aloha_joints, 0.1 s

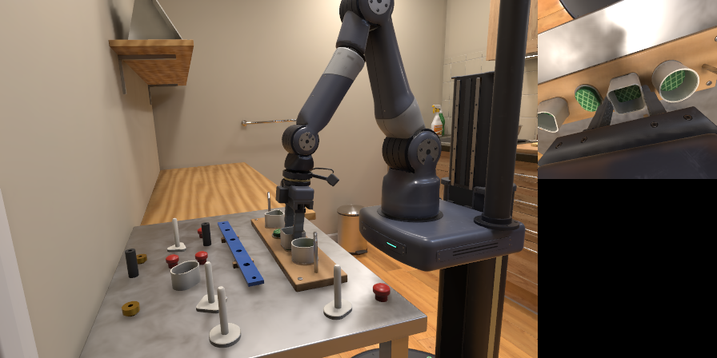R joints -2 27 117 -1 29 4, 400 13 51, 12 0 -99, 2 100 0, 52. Torso joints 529. Base. Camera 644 725 342, -26 -95 -20, -96 27 -6
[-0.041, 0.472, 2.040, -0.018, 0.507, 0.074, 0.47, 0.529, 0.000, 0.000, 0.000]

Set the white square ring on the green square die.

[-0.043, 0.473, 2.040, -0.019, 0.505, 0.076, 0.56, 0.529, 0.000, 0.000, 0.000]
